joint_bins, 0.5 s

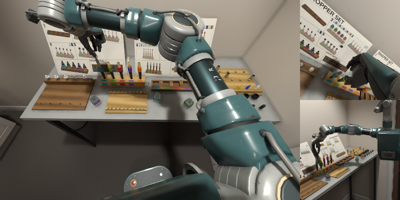R joints 97 4 -85 73 56 -96 85, 636 98 216, 1 -2 -100, 94 -34 2, 23, tips 15 28 125, 24 66 126, 6 66 125, -10 40 66, -21 39 60. Torso joints 646. Base. Camera 123 -18 535, 53 -14 -83, -25 -97 0

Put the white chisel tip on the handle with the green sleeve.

131 191 133 197 138 116 120 61 128 128 128 128 128 128 128 128 128 128 128 128 128 128 128 127 128 128 128
